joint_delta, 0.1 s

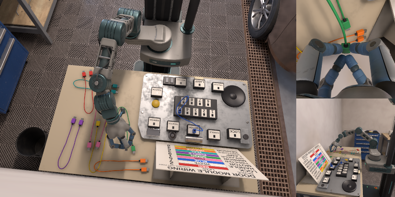R joints 87 -81 47 70 -25 30 -28, 686 -110 98, 52 31 -80, 59 55 59, 11, tips 0 -21 156, 23 0 156, 0 10 151, -9 0 151. Torso joints 594. Base. Camera 830 6 1074, -38 -3 -93, -11 99 1

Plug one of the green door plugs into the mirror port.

R452579477498402565711489t500517491i474500485m500488493r512500493 B500500500
